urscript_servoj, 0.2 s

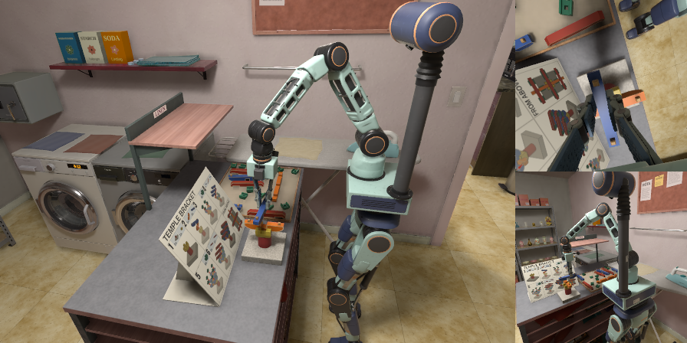R joints -10 26 33 106 -18 53 -35, 401 279 187, 0 0 -100, -100 6 0, 19. Torso joints 430. Base. Camera 182 1160 844, 22 -84 -50, -97 -24 -3
servoj([-0.1800, 0.4602, 0.5840, 1.8577, -0.3194, 0.9178, -0.6023])
rq_move(220)
set_torso([0.430])
set_base([0.000, 0.000, 0.0000])

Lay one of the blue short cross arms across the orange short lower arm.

servoj([-0.2054, 0.4775, 0.6034, 1.8532, -0.3416, 0.9151, -0.6431])
rq_move(237)
set_base([0.000, 0.000, 0.0003])
